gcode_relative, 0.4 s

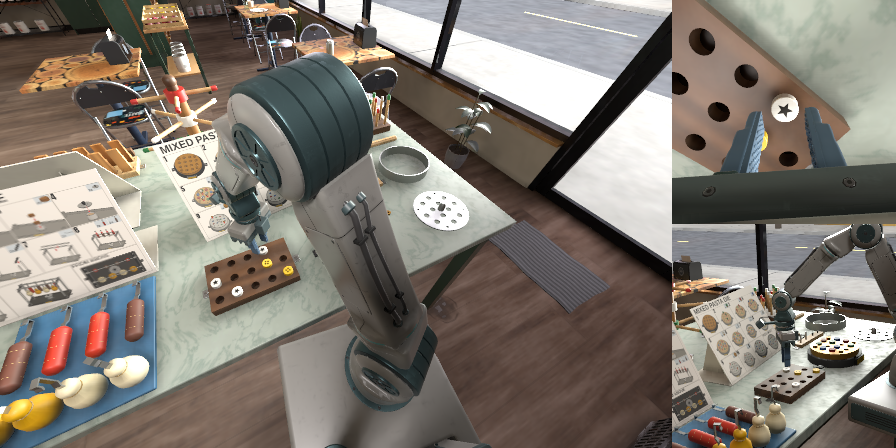R 431 216 68, -1 0 -100, 80 -60 -1, 35. Camera -3 127 628, 61 -19 -77, -30 -95 0

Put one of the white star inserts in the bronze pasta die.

G91 G1 X0.5 Y0.7 Z-3.2
